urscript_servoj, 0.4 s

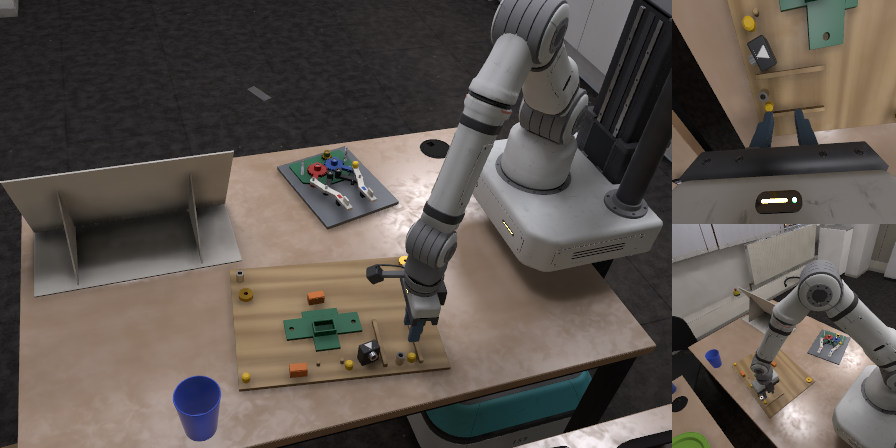R joints -35 39 115 -1 25 -133, 447 274 71, 0 0 -100, -19 -98 0, 29. Torso joints 486. Base. Camera 895 994 1076, -27 -69 -67, -95 30 6
servoj([-0.6165, 0.6837, 2.0158, -0.0093, 0.4424, -2.3284])
rq_move(187)
set_torso([0.486])
set_base([0.000, 0.000, 0.0000])

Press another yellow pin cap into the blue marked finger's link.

servoj([-0.6508, 0.7664, 1.9436, 0.0118, 0.4309, -2.3614])
set_base([0.000, 0.000, -0.0001])
